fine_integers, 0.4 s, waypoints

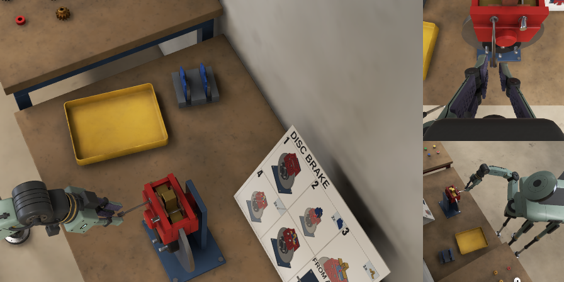R 622 -203 274, 52 30 -80, 50 -87 0, 18. Base. Camera 857 -844 1722, -2 51 -86, 100 6 2
62237,-20262,27413,-27397,-7324,-9113,1798,0,0,0

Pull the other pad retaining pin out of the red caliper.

63627,-19698,29528,-27400,-7319,-9116,2394,0,0,0
